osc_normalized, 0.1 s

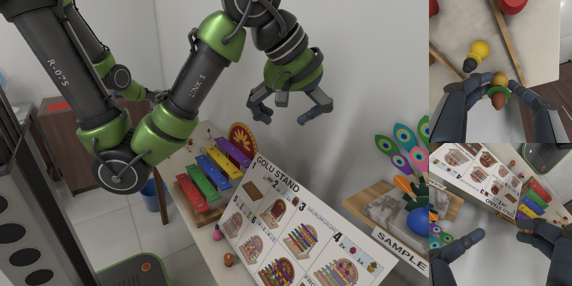R 461 -368 471, 25 23 -94, -67 74 0, 46, tips 0 -32 129, 12 31 130, -12 31 130. L 433 554 40, 12 23 -97, -87 50 1, 23, tips 0 20 145, 12 -21 146, -12 -20 146. Base. Camera 144 -664 666, 41 76 -51, 88 -48 -1

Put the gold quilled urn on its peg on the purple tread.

[0.000, 0.000, 0.000, 0.000, 0.000, 0.000, 0.26, 0.000, 0.000, 0.000, 0.000, 0.000, 0.000, 0.000, 0.000, 0.000, 0.016, -0.063, 0.102, 0.002, 0.005, -0.036, 0.88, 0.000, 0.000, 0.000, 0.000, 0.000, 0.000, 0.000, 0.000, 0.000, 0.000, 0.000, 0.000]
